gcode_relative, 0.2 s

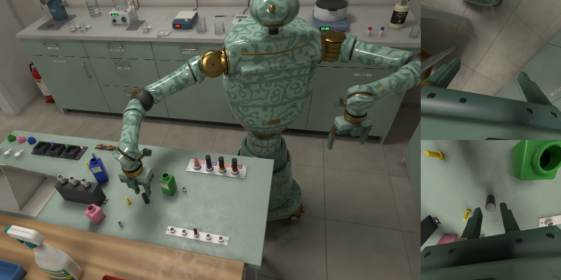R 424 -576 69, -1 0 -100, 35 94 -1, 35. L 399 198 132, 0 0 -100, 0 100 0, 110. Base. Camera 1125 -323 952, -72 2 -69, 12 99 -9

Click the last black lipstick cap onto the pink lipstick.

T1 G91 G1 X-0.3 Y0.1 Z-5.4 A0.0 B0.0 C0.0 S35.5
